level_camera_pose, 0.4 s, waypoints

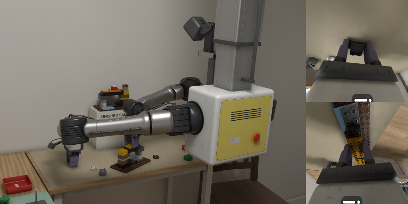R -68 631 1701, 0 100 0, 81 0 -58, 31. L -335 715 1660, 0 100 0, -44 0 90, 43. Base. Camera 734, 1 24 97, 100 -5 0
R483658675500600500581500442031 L416679665500600500456500590043 B500500500

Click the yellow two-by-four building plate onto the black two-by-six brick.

R483658675500600500580500440044 L416679665500600500456500590001
